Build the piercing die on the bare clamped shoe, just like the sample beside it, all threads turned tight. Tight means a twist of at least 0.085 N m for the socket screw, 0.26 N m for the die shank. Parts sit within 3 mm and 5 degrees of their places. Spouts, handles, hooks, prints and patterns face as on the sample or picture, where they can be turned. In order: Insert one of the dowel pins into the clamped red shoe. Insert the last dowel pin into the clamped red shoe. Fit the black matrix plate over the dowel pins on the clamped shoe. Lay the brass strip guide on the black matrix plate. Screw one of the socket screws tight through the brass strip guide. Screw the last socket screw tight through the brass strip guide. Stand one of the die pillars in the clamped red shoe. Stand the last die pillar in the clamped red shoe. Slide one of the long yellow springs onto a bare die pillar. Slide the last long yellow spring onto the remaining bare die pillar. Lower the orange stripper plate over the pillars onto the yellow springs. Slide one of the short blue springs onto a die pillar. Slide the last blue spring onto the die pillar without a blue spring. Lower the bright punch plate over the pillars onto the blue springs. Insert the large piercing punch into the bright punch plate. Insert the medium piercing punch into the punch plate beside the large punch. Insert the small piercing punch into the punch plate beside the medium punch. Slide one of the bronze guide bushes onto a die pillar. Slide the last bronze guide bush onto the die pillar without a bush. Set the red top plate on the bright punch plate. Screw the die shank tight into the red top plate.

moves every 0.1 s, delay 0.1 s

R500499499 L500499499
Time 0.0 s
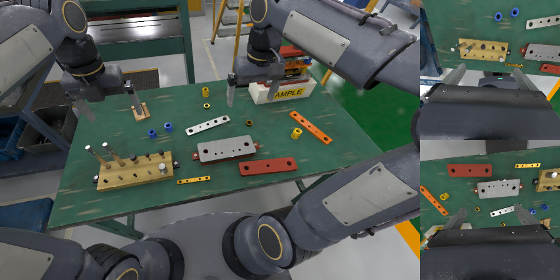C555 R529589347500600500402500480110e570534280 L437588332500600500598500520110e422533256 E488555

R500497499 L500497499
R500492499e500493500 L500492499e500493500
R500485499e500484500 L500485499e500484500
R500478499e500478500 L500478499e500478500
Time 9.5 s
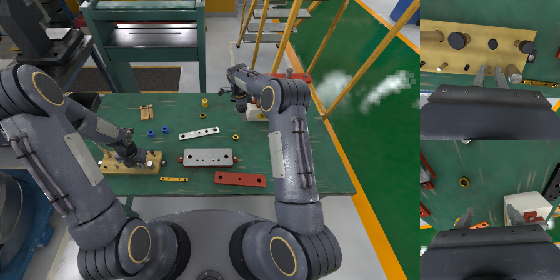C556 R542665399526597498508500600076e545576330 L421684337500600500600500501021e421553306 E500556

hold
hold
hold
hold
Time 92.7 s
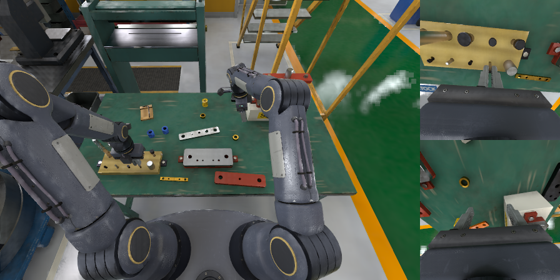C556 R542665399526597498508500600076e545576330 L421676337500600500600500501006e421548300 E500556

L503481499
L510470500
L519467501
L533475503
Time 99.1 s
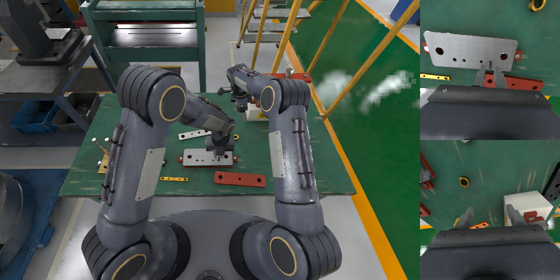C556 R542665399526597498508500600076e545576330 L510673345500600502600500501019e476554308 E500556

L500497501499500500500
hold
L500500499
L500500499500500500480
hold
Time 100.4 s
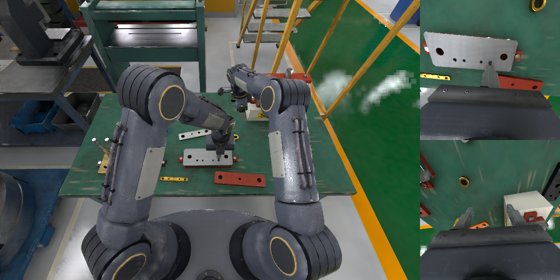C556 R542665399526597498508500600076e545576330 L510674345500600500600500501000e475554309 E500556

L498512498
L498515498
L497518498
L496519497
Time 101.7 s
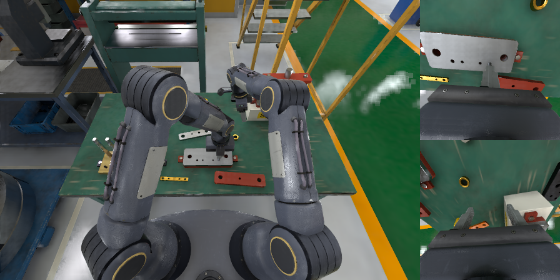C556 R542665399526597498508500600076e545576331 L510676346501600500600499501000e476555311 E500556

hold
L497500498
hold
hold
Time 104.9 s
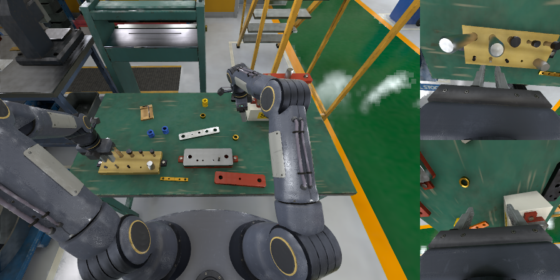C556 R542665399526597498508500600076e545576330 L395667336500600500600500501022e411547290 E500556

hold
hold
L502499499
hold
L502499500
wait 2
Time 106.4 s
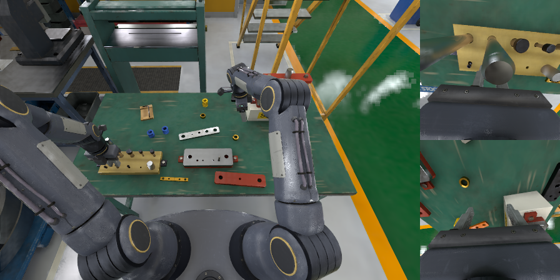C556 R542665399526597498508500600076e545576330 L395681337500600500600500501022e408555299 E500556

L501507499
hold
hold
L501498499500500500478
hold
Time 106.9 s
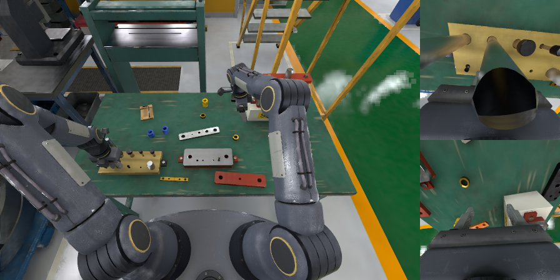C556 R542665399526597498508500600076e545576330 L395684337500600500600500501022e408556300 E500556

hold
hold
hold
hold
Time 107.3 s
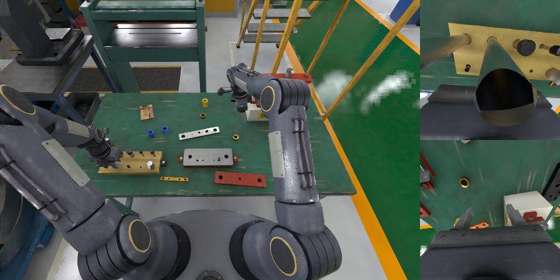C556 R542665399526597498508500600076e545576330 L395683337500600500600500501006e408556300 E500556

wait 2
L501492499
L501482499
L505471499
L511465500
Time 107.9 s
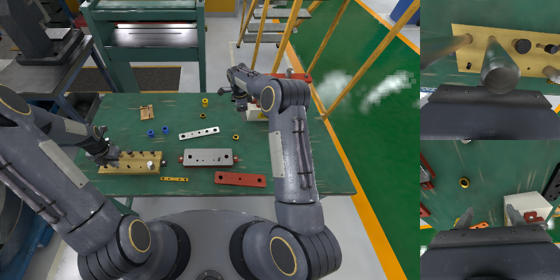C556 R542665399526596498508500600076e545576330 L396677337500600500600500501006e410552296 E500556

L522468501
L533474502
L543481503
L548487503
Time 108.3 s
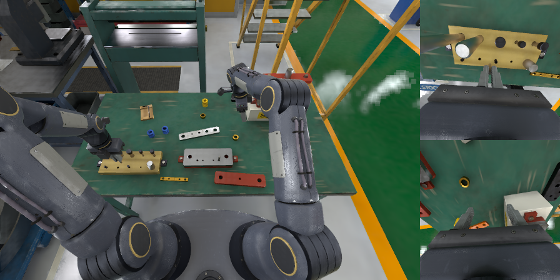C556 R542665399526596498508500600076e545576330 L406667338500600500600500501006e415546292 E500556

L551494503
L553497504
L554500504
L556502504
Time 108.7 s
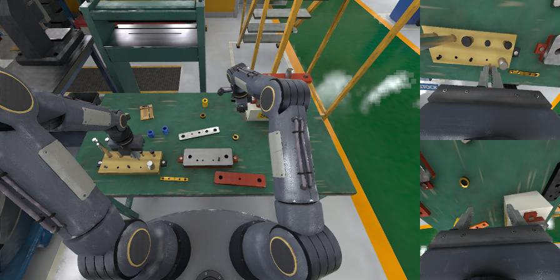C556 R542665399526596498508500600076e545576330 L426665339500600500600500501006e423543292 E500556

L557503504
L557503504
L556503504
L557504504
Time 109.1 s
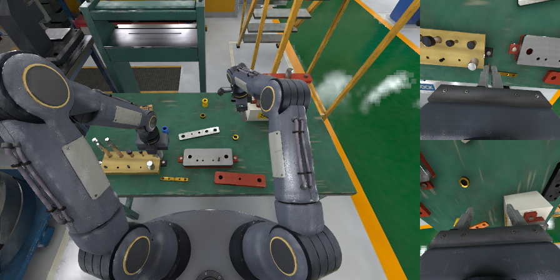C556 R542665399526597498508500600076e545576330 L449666341500600500600500501006e434543298 E500556

L556505504
L555507504
L553510504
L549512504
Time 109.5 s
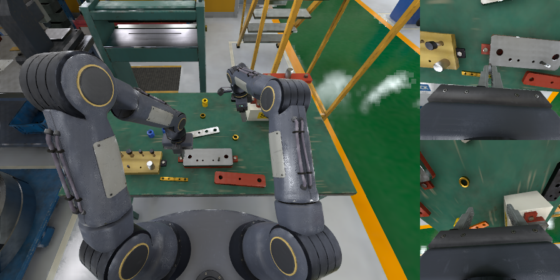C556 R542665399526597498508500600076e545576330 L472669343500600500600500501006e448545304 E500556

L536513503
L520513501
L507508499
hold
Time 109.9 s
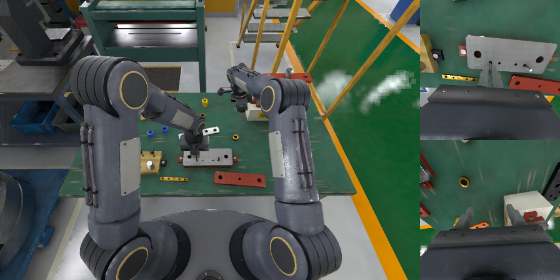C556 R542665399526597498508500600076e545576330 L485674345500600500600500501006e460550309 E500556

hold
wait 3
L499499500
hold
L499499499
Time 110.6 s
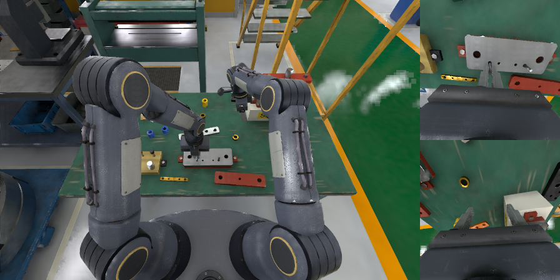C556 R542665399526597498508500600076e545576330 L485675345500600500600500501006e460550310 E500556

hold
hold
L500504499
L500508499
L499511499
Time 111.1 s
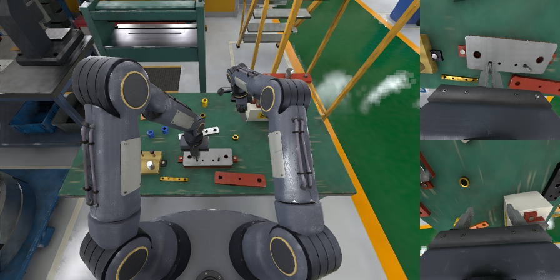C556 R542665399526597498508500600076e545576330 L485675345500600500600500501006e460550310 E500556

L499511499
L500511498
L499514498
L499514498
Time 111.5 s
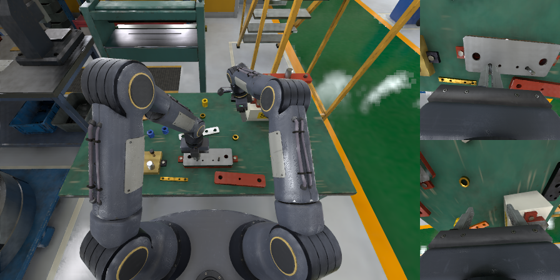C556 R542665399526597498508500600076e545576330 L485678345500600500600500501006e461552312 E500556

L499514498
L499514497
L499514497
L499513497
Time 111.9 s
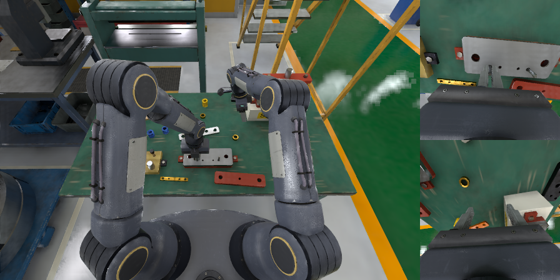C556 R542665399526597498508500600076e545576331 L485680346500600501600500501006e462554313 E500556

hold
L499508497
L499506497
L499503497
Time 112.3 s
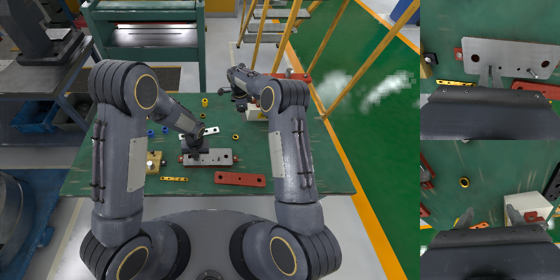C556 R542665399526597498508500600076e545576331 L485681345500600500600500501006e462554314 E500556

L499501497e497502502
Le497502503
hold
hold
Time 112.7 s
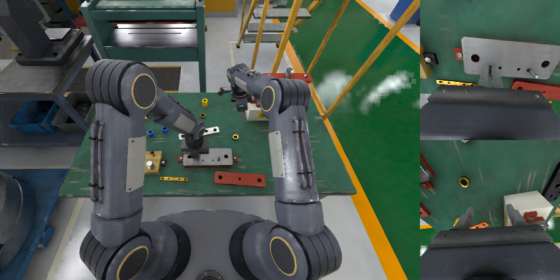C556 R542665399526597498508500600076e545576330 L485680345500600500600500501006e461554313 E500556

hold
L500499499500500500500
hold
hold
hold
L500499499500500500513
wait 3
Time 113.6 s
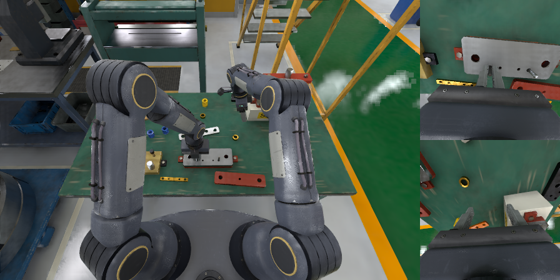C556 R542665399526597498508500600076e545576330 L485681345500600500600500501019e461554313 E500556

hold
L499497498
L499493497
L499486498
L500480499
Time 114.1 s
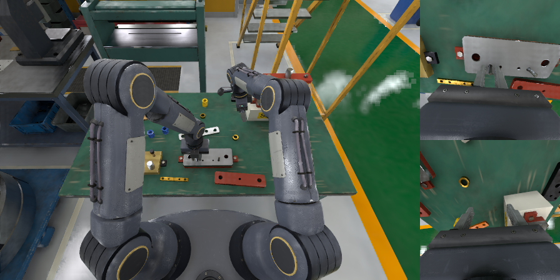C556 R542665399526597498508500600076e545576330 L485679345500600500600500501019e461553313 E500556

L500481499
L500486499
hold
L500498501
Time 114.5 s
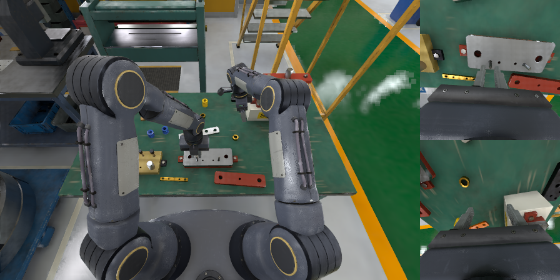C556 R542665399526597498508500600076e545576330 L485672345500600500600500501019e458549309 E500556

L500501501500500500481
L500500500
hold
hold
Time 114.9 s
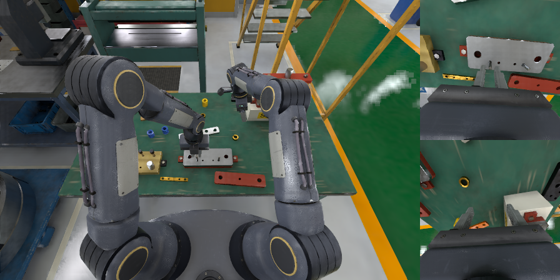C556 R542665399526597498508500600076e545576330 L485672345500600500600500501012e458549309 E500556

L500500499
hold
hold
L500502499
L499505498
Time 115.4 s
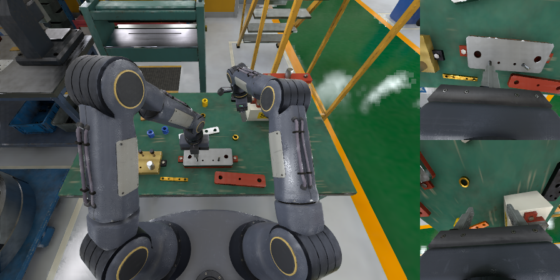C556 R542665399526597498508500600076e545576330 L485672345500600500600500501000e458549309 E500556

L499508498
L499509498
L500509498
L499513498
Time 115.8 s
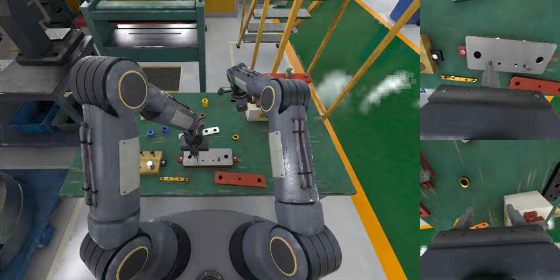C556 R542665399526597498508500600076e545576330 L485674345500600501600500501000e459550310 E500556

L499516498
L498517498
L497518497
L497519497
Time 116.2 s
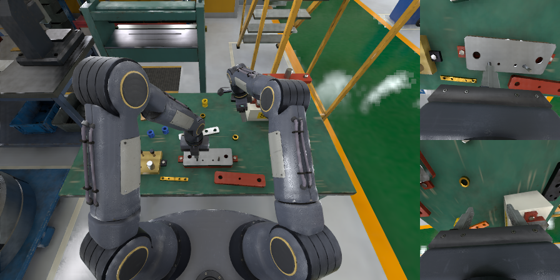C556 R542665399526597498508500600076e545576331 L485675346501600501600499501000e459551311 E500556

hold
L498517498
L498513498
L498508498
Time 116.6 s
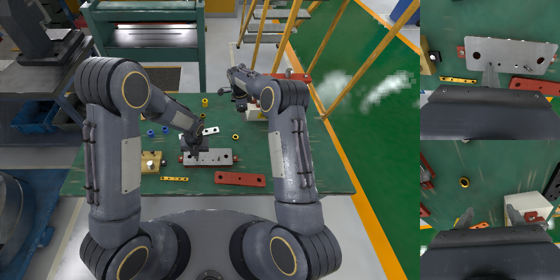C556 R542665399526597498508500600076e545576331 L485676346501600501600499501000e459551312 E500556

L499504498
L499501498
L499499498
hold
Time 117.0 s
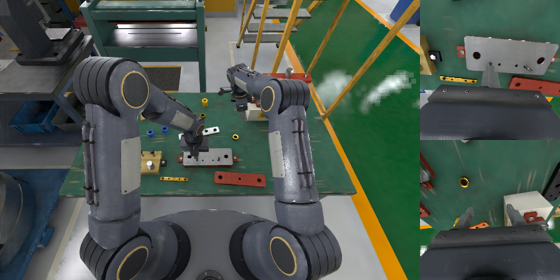C556 R542665399526597498508500600076e545576330 L485676345501600500600499501000e459551311 E500556

hold
hold
L498494498
L494488496
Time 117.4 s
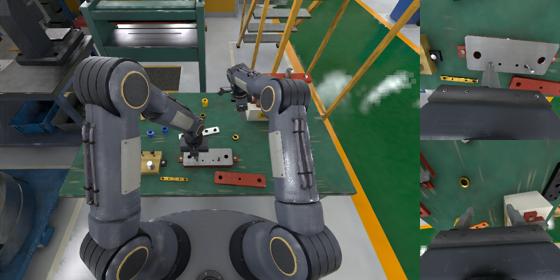C556 R542665399526597498508500600076e545576330 L485676344500600500600500501000e459551310 E500556

L483483489
L473481482
L466479478
L462479476
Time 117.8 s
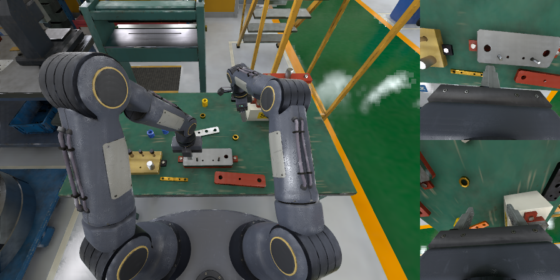C556 R542665398526597498508500600076e545576330 L477669340500600501600500501000e454545305 E500556

L460481475
L459481474
L458481473
L456481472499500501524
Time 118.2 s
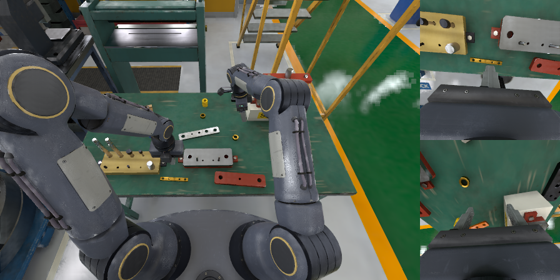C556 R542665399526597498508500600076e545576330 L460660330501600501600499501000e440538292 E500556

L455481472
L456481473
L456480472
L455480472
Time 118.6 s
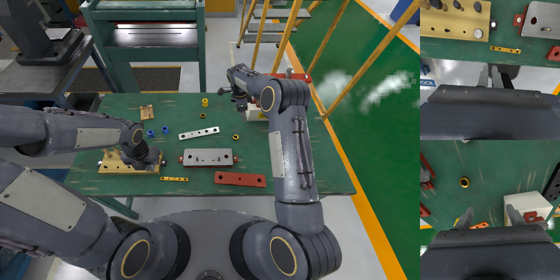C556 R542665399526597498508500600076e545576330 L442653318500600500600500501015e428534273 E500556

L457481472
L460483475
L469486480
L480491487
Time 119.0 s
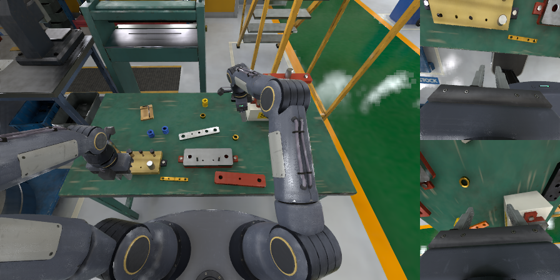C556 R542665399526597498508500600076e545576331 L425645308500600500600500501024e420534252 E500556

L490495494
hold
L500499499
hold
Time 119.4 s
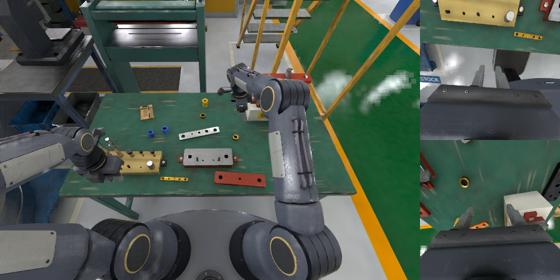C556 R542665399526597498508500600076e545576331 L421644306500600500600500501024e420535245 E500556

hold
hold
hold
L502500499
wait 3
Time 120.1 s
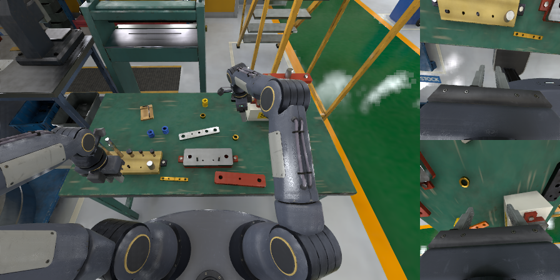C556 R542665399526597498508500600076e545576331 L421644306500600500600500501024e420535246 E500556

B504501500
B514504501
B528508501
B542512502
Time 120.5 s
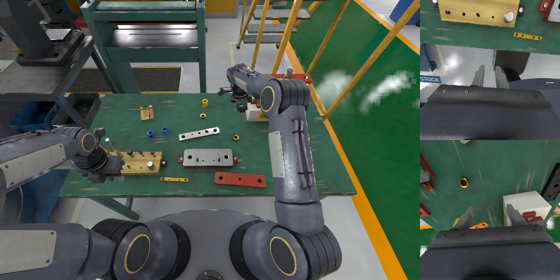C556 R542664400526597498508500600076e544576334 L421644306500600500600500501024e419535249 E500556

B553514503
B557515503
B558516503
B552515502
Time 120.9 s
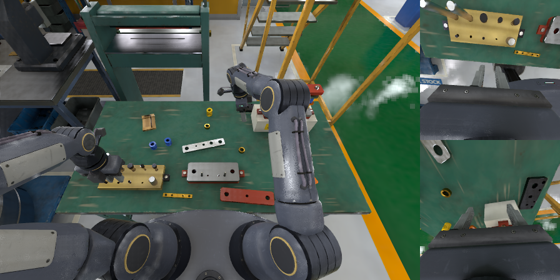C556 R542665399526597498508500600076e545576331 L421644306500600500600500501024e420535246 E500556

B543512502
B531508502
B515504501
hold
